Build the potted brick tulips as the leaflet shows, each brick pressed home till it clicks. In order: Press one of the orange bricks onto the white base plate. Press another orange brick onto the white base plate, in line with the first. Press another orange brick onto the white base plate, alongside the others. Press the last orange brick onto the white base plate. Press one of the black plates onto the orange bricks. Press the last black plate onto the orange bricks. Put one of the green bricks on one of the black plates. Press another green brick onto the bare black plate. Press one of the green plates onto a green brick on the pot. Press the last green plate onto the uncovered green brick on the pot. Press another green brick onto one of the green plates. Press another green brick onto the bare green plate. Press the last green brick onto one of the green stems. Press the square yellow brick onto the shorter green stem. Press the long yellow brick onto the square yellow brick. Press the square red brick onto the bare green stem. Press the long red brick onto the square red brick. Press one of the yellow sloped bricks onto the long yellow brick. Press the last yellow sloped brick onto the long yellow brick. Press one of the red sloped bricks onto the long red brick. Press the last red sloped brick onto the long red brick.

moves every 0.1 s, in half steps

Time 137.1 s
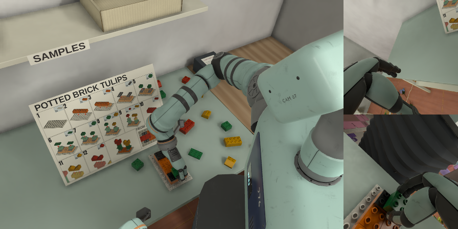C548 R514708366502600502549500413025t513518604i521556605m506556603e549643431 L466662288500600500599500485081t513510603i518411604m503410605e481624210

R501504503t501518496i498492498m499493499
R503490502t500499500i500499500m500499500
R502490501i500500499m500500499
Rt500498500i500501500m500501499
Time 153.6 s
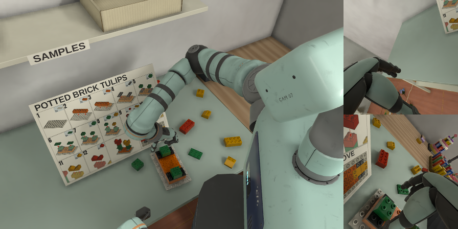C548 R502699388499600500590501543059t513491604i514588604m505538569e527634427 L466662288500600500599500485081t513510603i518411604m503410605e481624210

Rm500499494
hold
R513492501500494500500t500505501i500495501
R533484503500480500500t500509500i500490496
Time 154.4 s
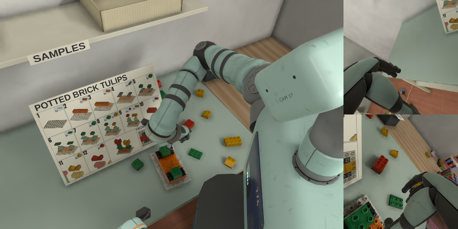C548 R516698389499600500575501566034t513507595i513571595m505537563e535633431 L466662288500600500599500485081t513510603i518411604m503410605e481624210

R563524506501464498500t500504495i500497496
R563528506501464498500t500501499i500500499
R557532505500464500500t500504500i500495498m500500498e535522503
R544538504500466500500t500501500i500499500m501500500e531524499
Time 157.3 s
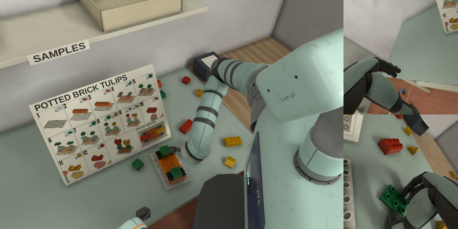C548 R533720391500600500543500590018t513516590i515556590m505537562e550646429 L466662288500600500599500485081t513510603i518411604m503410605e481624210

R501498498t501515496i502487494
Rt501513497m500500497
Rt502515495i503484493m500500497
Rt501515495
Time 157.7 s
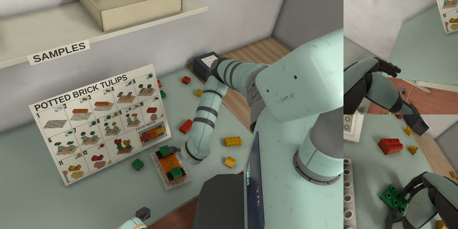C548 R533719391500600500543500590016t514518591i516557591m505537558e550646429 L466662288500600500599500485081t513510603i518411604m503410605e481624210

Rm500500497
hold
hold
R502492501i500483492m500500498
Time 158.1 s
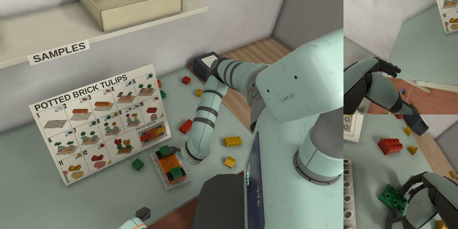C548 R533719391500600500543500590016t514518591i517557592m505537556e550646429 L466662288500600500599500485081t513510603i518411604m503410605e481624210

R502486501
R502480501
R503474499t502514494m500501498
R501474498
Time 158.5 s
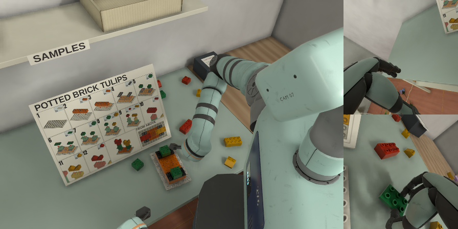C548 R533715391500600500543500590016t514518592i514557592m505537553e549644430 L466662288500600500599500485081t513510603i518411604m503410605e481624210

R501476498
R501484498
hold
hold
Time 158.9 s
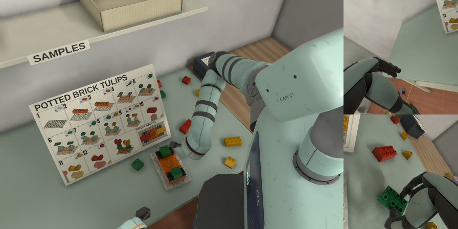C548 R533713391500600500543500590017t515518592i514557592m505538553e548642431 L466662288500600500599500485081t513510603i518411604m503410605e481624210

R497478498501510503500
R486460497500522504500
R470458497499528506500
R457462494499530506500e473476503
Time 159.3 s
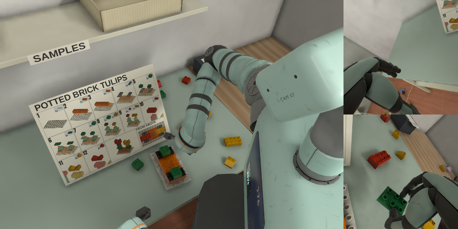C548 R528705391496600500558503582017t515518592i514556592m505538553e543637432 L466662288500600500599500485081t513510603i518411604m503410605e481624210

R451470493499530506500
R448476494500530509500
R444482494500532509500t499515493
R444486494501530507500
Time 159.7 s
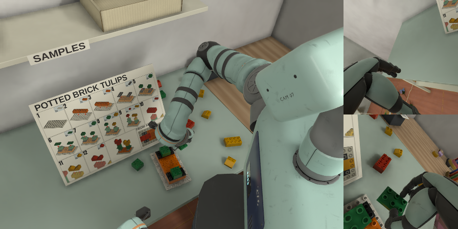C548 R515701390490600501575507565017t515518592i514556592m505538553e537633431 L466662288500600500599500485081t513510603i518411604m503410605e481624210

R445490492501530507500
R445494492501530507500
R449502492502528508500
R457508494502524508500
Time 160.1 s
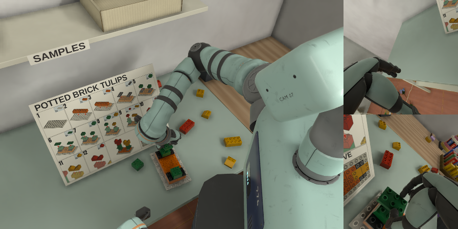C548 R504701388486599505587510549017t515518592i515557592m505538553e530633428 L466662288500600500599500485081t513510603i518411604m503410605e481624210

R477504496500514504500
R494500499
hold
hold
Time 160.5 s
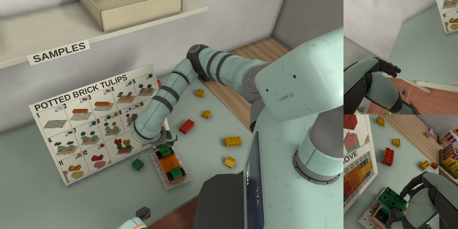C548 R501702388485599505589511543017t515518592i515557592m505538553e528634427 L466662288500600500599500485081t513510603i518411604m503410605e481624210

R506504497513500498500
R509510496526502494500
R505510498519502495500
R507506499
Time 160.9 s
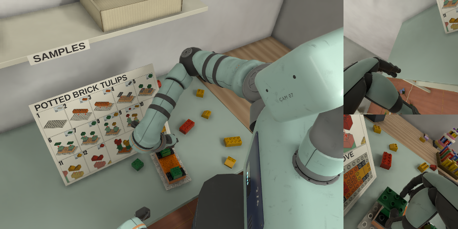C548 R502704388488598518590503544017t515518592i515557592m505538553e523634424 L466662288500600500599500485081t513510603i518411604m503410605e481624210

R507502499t499514493
hold
hold
hold
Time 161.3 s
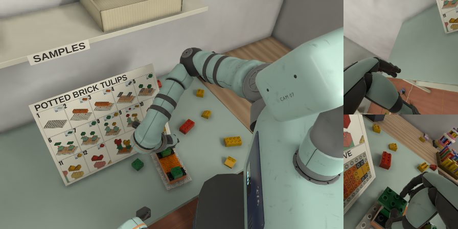C548 R503705388488598517590503544017t514518592i515557592m505538553e523635424 L466662288500600500599500485081t513510603i518411604m503410605e481624210

R502492501
R502486501500498500500
R503492499
R503502499
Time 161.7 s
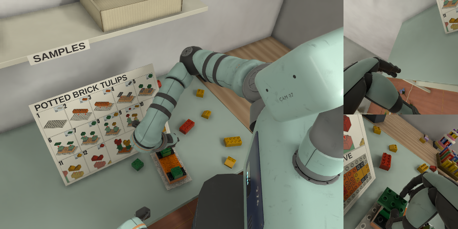C548 R503704388488598517590503544017t514518592i515557592m505538553e523634424 L466662288500600500599500485081t513510603i518411604m503410605e481624210

R503504499
R501504498
hold
hold
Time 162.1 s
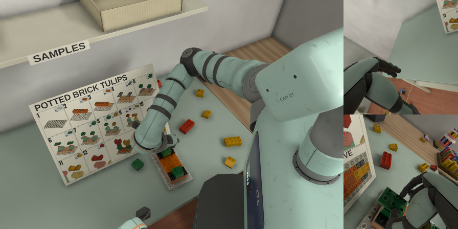C548 R503705388488598517590503544017t514518592i515557592m505538553e523635424 L466662288500600500599500485081t513510603i518411604m503410605e481624210

hold
R502502501e505512498
R502508501
R502514501
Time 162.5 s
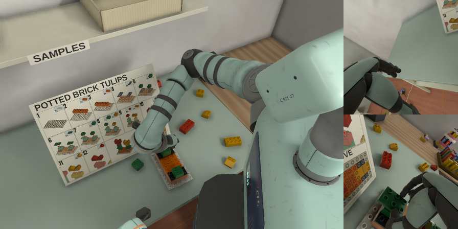C548 R503705388488598517590503544017t514518591i515557592m505538553e524636424 L466662288500600500599500485081t513510603i518411604m503410605e481624210

R502518501
R502514501
Rt501514495i503483492
R503510502500500500500
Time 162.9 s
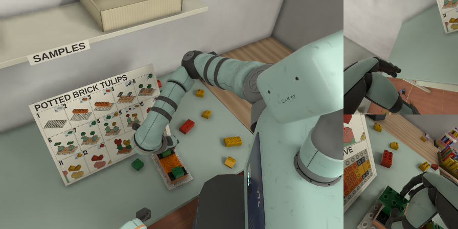C548 R503706388488598517590503544017t515518590i516558592m505538553e524637423 L466662288500600500599500485081t513510603i518411604m503410605e481624210

hold
hold
R500500504t499512497i500485493
R501492503t499505499i499493498
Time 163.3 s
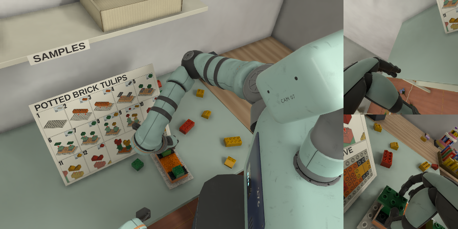C548 R503706388487598517590504544016t515518591i518557592m505538553e524637424 L466662288500600500599500485081t513510603i518411604m503410605e481624210

Rt501499500i499500500
Rt501498499i500502500
R503496499t501497499i501503500
Ri501503500
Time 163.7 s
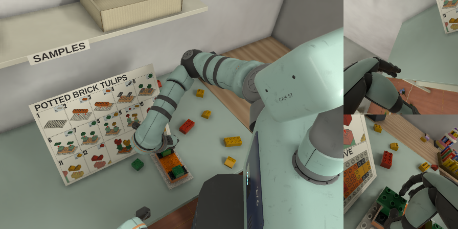C548 R503706388488598517590503544019t516516590i517559592m505538553e524636424 L466662288500600500599500485081t513510603i518411604m503410605e481624210

Rt499496500i499507500m500499503
Rt498498500i497505499m500500505
Rm500500505
R503494499i497501499m500500505e492486498 L503494499e498488499
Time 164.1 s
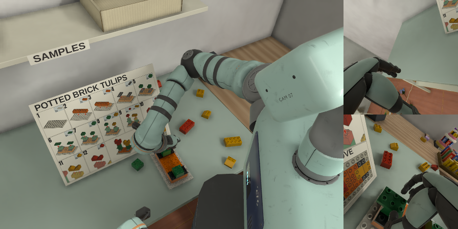C548 R503706388488598517590503544024t514514590i515565592m505537557e524636424 L466662288500600500599500485081t513510603i518411604m503410605e481624210

R501480498t499500500m500500504e477450496 L503480499e498456499
R501466498m500499504e470424492 L503466499e498432499
R502464501e473422487 L503464499e503430499
R503472499500500500500e477436487 L503472499e503446499
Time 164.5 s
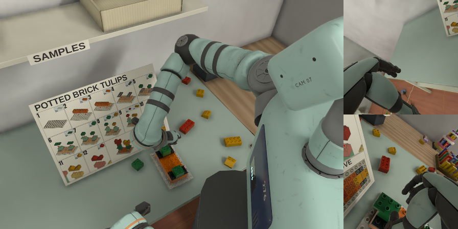C548 R503700388487598518590503544024t514514590i514565591m505536562e519622422 L466657288500600500599500485081t513510603i518411604m503410605e480611210

R503486499e481460489 Le502470501
Re488486493
hold
hold
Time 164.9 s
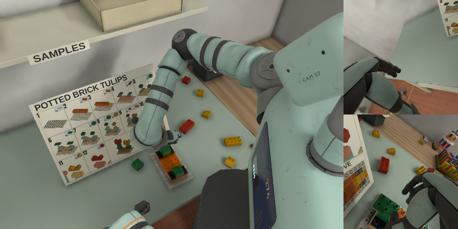C548 R503699388488598518589503545024t513514590i514565591m505536562e516617421 L466655288500600500599500485081t513510603i518411604m503410605e481608210

hold
R498494495493512501500t499498500i499502500
R494492490485524503500
R491492488478528506500t500498500 L503498499
